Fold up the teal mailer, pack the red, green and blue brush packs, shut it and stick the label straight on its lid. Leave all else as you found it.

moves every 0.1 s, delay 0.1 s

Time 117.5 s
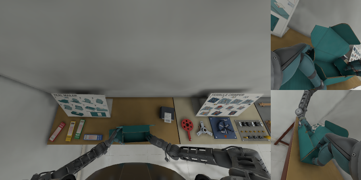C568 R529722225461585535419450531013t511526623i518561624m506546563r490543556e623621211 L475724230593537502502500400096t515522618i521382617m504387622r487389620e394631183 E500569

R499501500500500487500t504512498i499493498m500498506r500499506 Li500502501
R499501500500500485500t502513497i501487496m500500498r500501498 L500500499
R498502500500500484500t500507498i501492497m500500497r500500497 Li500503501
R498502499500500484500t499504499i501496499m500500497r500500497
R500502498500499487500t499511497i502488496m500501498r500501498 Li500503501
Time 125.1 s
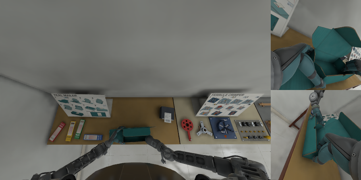C568 R530725225498593536405486529005t511531624i516556624m507545561r490543557e622622201 L475724229593537502502500400096t515516620i521387619m504389623r487389620e394631183 E500569

Li500501501m500506502r500504501
Lm500504501r500502501
Lt500499500i500501500m500501500r500501500
L501500498t500500499i500499499m500499499r500498499
hold
Rt503507499 L501500498
hold
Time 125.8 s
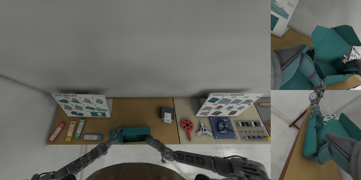C568 R530725225498593536405486529005t511531624i516556624m507545561r490543557e622622201 L476724229593537502502500400096t515517619i521384618m503387622r487387619e394631183 E500569

hold
Li500503501
Lt500499501
Lm501502500
R499505501 Li501503502
R499508501 Li501503502m501502501
R499510500 Li501504502
R499512500t504508498
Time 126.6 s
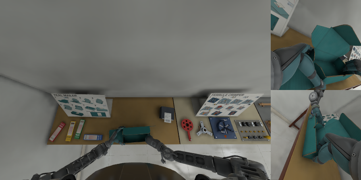C568 R530725225498593536405486529005t511530624i516555624m507545560r490543557e621622201 L476724229593537502502500400096t515518619i521385618m504387622r487387619e394631183 E500569

R500513500 Lt501498501
R500514500t505509498 Lt501497501i501504502m500502500
R501514499m500500506 Li501504502
Lm500502500
R499500499 L499500499i501505502
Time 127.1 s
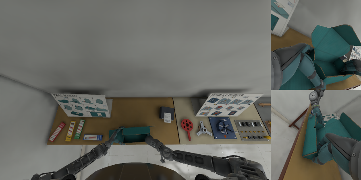C568 R529726225498593536405486529006t511529624i516555624m506544558r490543557e621623201 L476724229593537502502500400096t515518619i521385618m504388622r487387619e394631183 E500569

Lt500496501
Lm500502501
Rt503508498
hold
Lt500501500i500501500m500499499r500498498
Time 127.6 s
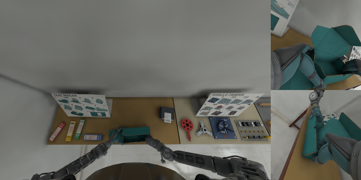C568 R530725225498593536405487529005t512530624i516555624m507545561r490543557e622622201 L475724229593537502502500400096t515516620i521386619m504388623r487387619e394631183 E500569

R498502501500500502500 Lt500502499i500500499m500499498
R499500501500500504500 Lt499502499m500499498r500498499
R500499501500500505500t504509498 L500500500t499502499i500500499m500499499
R500498501499500505500 Li501500500m500499500
R500499501499500504500
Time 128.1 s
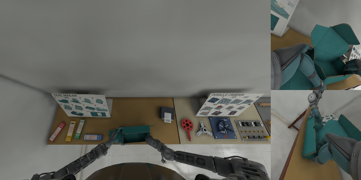C568 R530724225493593536406482529005t512530624i516556624m507545563r490543557e622622201 L475724229593537502502500400096t515520618i521384616m504386621r487385617e394631183 E500569

Rt503508498 Lt498500500i501501501
Rt502508498 L501500499t498499500
hold
Lt498498500
hold
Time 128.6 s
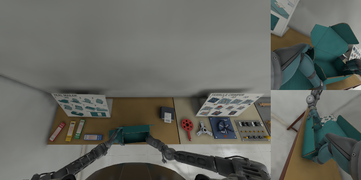C568 R530724225491593536407480529005t513530624i516556624m507545563r490543557e623621201 L475724229593537502502500400096t513520618i521382616m504385621r487385617e394631182 E500569

Lt497498500
Lt498498500i501503502
Li501504502
R499501501500500499500 Lt499499500
R499503501501500497500t501508498
R498505501501500496500 Li501504502
R498507501500500495500 Li501504502
R499508500500500495500 Lm499500500
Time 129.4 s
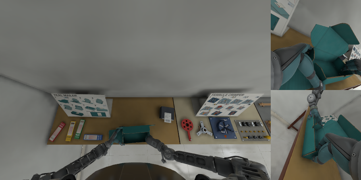C568 R530725225495593536406483529005t513530624i516555624m507545562r490543557e622622201 L476724229593537502502500400096t513519618i521382616m504385621r487385617e394631182 E500569

R499509500 Lt499499501i501505503
R499511500t503508498 Lt501499502i500499500m500501500r501502501
R500512499 L501500499t502495503i500501500m501503501
R501513499 L501500498t503492504
R501513499 L500500498t502492503i501503502
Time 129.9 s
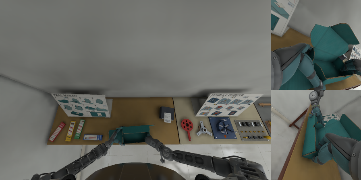C568 R529726226498593537405487529005t512530624i516555624m506545559r490543557e621623200 L476724228593537502502500400096t513520618i520381615m504386621r488387618e394631182 E500569

L500500498500500500500t501491503i501504502m500504501
Lt501490503i501505503
Lt500492502r500502501
Lt500493502i501504502r500503501
Lt500495502
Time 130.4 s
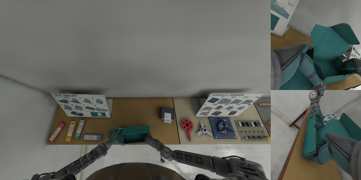C568 R529726226499593536405487529006t512529624i516555624m506545558r490543557e621623200 L475724228593537502502500400096t514517619i521382616m504386621r488387618e394631182 E500569

Lt500496502
Li501502501
R499500499500500500500 L499500499i501501501r500501500
Li501502501
hold
Rt503508498
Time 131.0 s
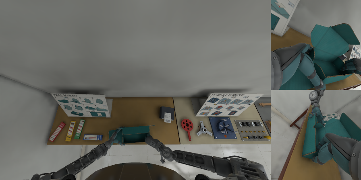C568 R529725225499593536405488529005t513530624i516555624m507545561r490543557e621623201 L475724228593537502502500400096t513518619i521383616m504387621r488388618e394631182 E500569

hold
R499504500 Lt500497501i501501501m500502501r500499500
R500509500 L502500500t500499500
R501514499500500501500 L504500500t501500500i501500501
R502514499 Li501500500m500501500
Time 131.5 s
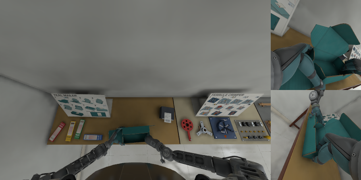C568 R529725225498593537405487529005t513530624i516555624m506545560r490543557e621623200 L475724228593537502502500400096t513519619i521382616m504387621r488387618e395631182 E500569

Lt501500500
Li500501500
hold
Li500502501
Lt500495502i500504503m500502501r500501500
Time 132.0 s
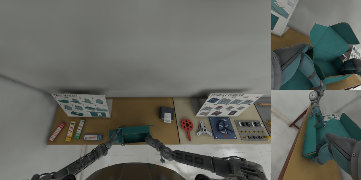C568 R529726226498593536405487529006t512529624i516555624m506545559r490543557e621623200 L476724228593537502502500400096t514520618i521380615m504386621r488387618e395631182 E500569

Lt500492503i500506503
Rt504515496i501495498 Lt500487504i500508504m500504501r500502501
R503513498t504519494i502491496m500500505 Lt500485504i500510504m500505501
R503514498r500500499 Lt500486504m500505501
R503515498m500500504 L501500499r500503501
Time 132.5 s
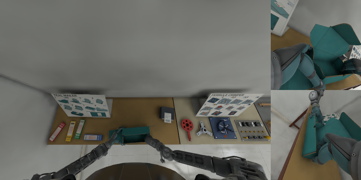C568 R529726226498593536405487529004t512530624i517552622m506545559r490543557e621623200 L476724228593537502502500400096t513515620i521385617m504388622r488388619e395631182 E500569

L501500499i500505502m500505501r500504501
Li500504502
R504515498
hold
L501500499500500500500
hold
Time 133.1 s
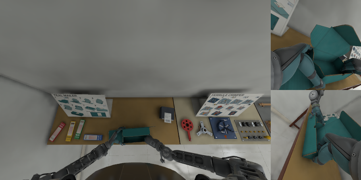C568 R529726226499593536405487529004t512529624i518552622m506545558r490543556e621623200 L476724228593537502502500400096t514515620i521385618m504388622r488389619e395631182 E500569

hold
L500500499
hold
Lt498490502i500505502m500506501
hold
L500500499
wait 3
R503513497500500500500 Lt498493502i500503502
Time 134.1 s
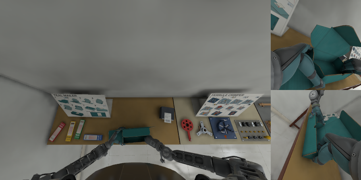C568 R529726226499593536405488529004t512529624i518552622m506545558r490543556e621623200 L476724228593537502502500400096t514514620i521386618m504388622r488388619e395631182 E500569

R503511497500500499500t506528490i502485493m501500505 Lt499497501i500501501m500502501r500501501
R503509497501500498500t507537484i504477487 Lt500499500i500501500m500501500r500501500
R503507497501500498500t507538483i503476486 Lt500499500i500501500
R501507498501500497500 Lm500501500r500501500
R501507498501500495500i504476486
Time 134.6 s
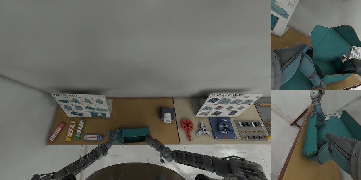C568 R529726225504593536405493529000t512532624i518550622m506545559r490543556e621623200 L476724228593537502502500400096t514516620i521385617m503387622r488388618e394631182 E500569

R500508498502500493500m500500504
R499509498501500493500t507536483 Lt500498501i500502501
R500510498501500494500 Lt500497501
R500511499 Lm500502501
R501512499501500497500 Li500503501
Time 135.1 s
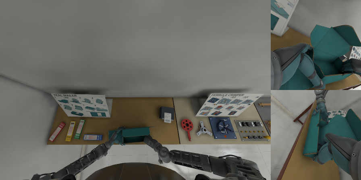C568 R529726225512592537404501529000t511532624i517549622m506545559r490543556e619625201 L476724228593537502502500400096t513516620i521385617m503387622r488388618e394631182 E500569

R501514499500500497500 Lt501496501r500502501
R501516499500500497500
R501517499500500497500 Lt501495501m500503500
Li501503502
Lt500495502
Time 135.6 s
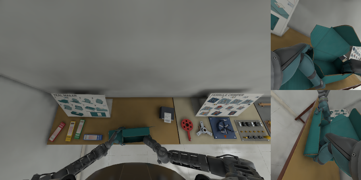C568 R529727225516591537405505529000t508532623i518548621m506545558r490543556e617627201 L476724228593537502502500400096t513516620i521385618m503388622r488388619e395631182 E500569

Lm501503501r501503501
hold
Lt501494502m501503501
Lt501493502
hold
Li500504502
Lt501493502m500503501
R503515500t510532487i503484491 Lt501492502
Rt509528490i502488494
R503516500t509526491i502490495
R503517500t509524492i501493496 Lt500492502i500505502m500504500r500503501
Rt509523493i500494497
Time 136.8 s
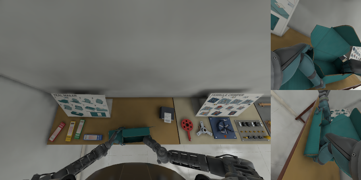C568 R528728225516591537405505529000t508530623i519546620m506545558r490543556e617627201 L476724228593537502502500400096t514515620i521385618m504388622r488388619e395631182 E500569

R504516500t509522493i499496498
R504512500t510521494i500497499 Li500505502
R504512500i500498499r500500501 Lt499491502
Rt509521495 Lm500504501
Rt509520495 Li500505502
Ri500498500 Lr499503501
hold
Lt498491502i499506502
Ri500498499
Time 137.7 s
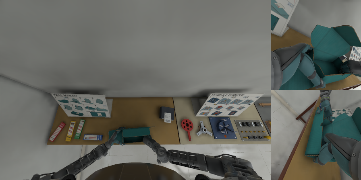C568 R528729225517591537404506529001t507530624i518547621m506545563r490544554e616628201 L476724228593537502502500400096t514514620i521387618m503388622r487388619e395631182 E500569

Lm499505501
Rt509520495
R504509500
R504507500 Lt498490502m500505501
R504505500 Lr500504500
R504503500t506515497i500498500
R504503500t502505499i500499500r500499500 Li500504501r500504501
Rt500498500i500501500r500500499
R504503500t500496500i500503500 Li500504502
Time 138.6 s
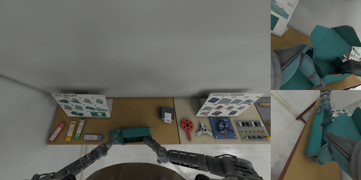C568 R529729225517591537404506529003t507529624i518548621m506546563r490544555e617627201 L476724228593537502502500400096t514514621i521387618m503388622r487388618e395631182 E500569

Rt500495500i499505500
Rt504495500i498514502m500499505r500499502
Rt506497500i497518503m500499506r500498506
Rt506500500i498516503m500499508r500497512 Lr501504502
Rt504502500i499507502m500497509r500497511 Lm501506502
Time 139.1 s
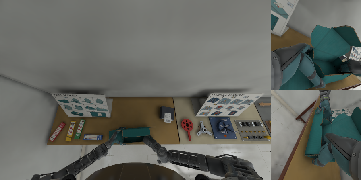C568 R529728225516591537404505529017t512523624i515566624m506545569r490542557e617627201 L476724228593537502502500400096t514514621i521386618m503388622r488388618e395631182 E500569

Rm500499509r500498510 Lr501505502
R503504502m499500508r500498512
R504501502t501502500r501499512 Lm500506501
R504497502500500501500t502502500m499500500r501500512
R505495502499500503500t502503500m500499498r500502511 Lr500505501
